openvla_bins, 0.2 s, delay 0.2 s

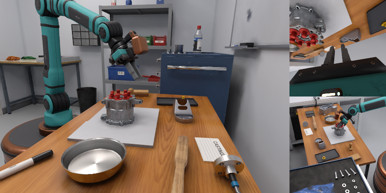R -32 -87 746, 51 85 -6, 48 -22 85, 21. Camera 287, 1 -96 -27

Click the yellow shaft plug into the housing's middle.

163 121 156 128 119 126 59
